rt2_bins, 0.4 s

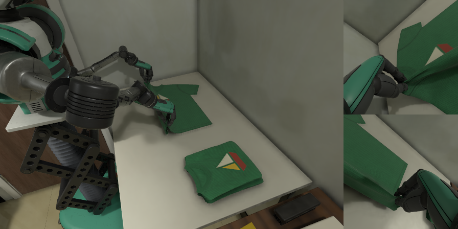R 450 -134 863, 0 1 -100, 100 0 0, 0, tips 13 38 125, 22 51 126, 1 51 125, -12 47 122, -28 49 109. L 453 284 864, 0 0 -100, -100 -1 0, 1, tips 16 -36 125, 21 -52 126, 8 -52 126, -12 -47 122, -28 -49 109. Base. Camera 305 -790 1419, 20 76 -62, 95 -31 -8

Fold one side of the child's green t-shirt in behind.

0 130 128 132 128 128 128 255 128 128 128 128 128 128 128 128 128 128 128 128 128 128 128 130 128 131 128 128 128 255 128 128 128 128 128 128 128 128 128 128 128 128 128 128 128 128 128 128
